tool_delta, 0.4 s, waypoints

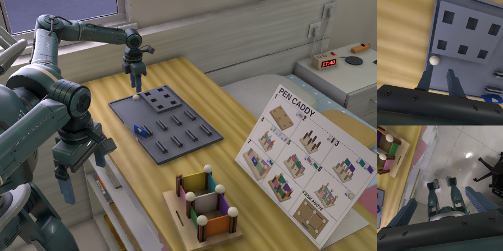R -217 649 663, 0 100 0, -37 0 -93, 110. L -203 905 1447, 1 100 0, 52 -1 -86, 32. Base. Camera 980, 0 60 80, 100 -1 0

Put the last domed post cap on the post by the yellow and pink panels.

R500500500 L502483520500500499500 B500500500
